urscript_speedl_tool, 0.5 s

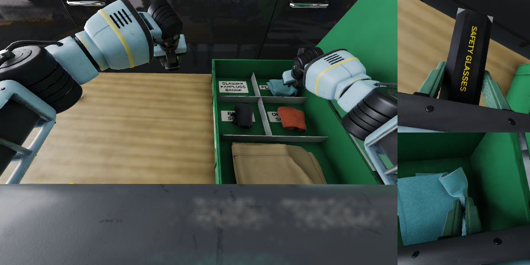R 462 470 580, 33 83 44, 93 -36 -2, 7. L -114 338 558, -12 84 53, 97 -1 24, 55. Base. Head 0 58. Camera 518, 0 85 53, 100 0 0

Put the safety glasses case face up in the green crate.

speedl(in_tool([0.000, 0.002, 0.001, 0.00, 0.00, 0.00]), a=5) # right
rq_move(203) # right
speedl(in_tool([0.000, 0.000, 0.000, 0.00, 0.00, 0.00]), a=5) # left
rq_move(144) # left
set_base([0.000, 0.000, 0.000])
set_head([0.00, 0.00])
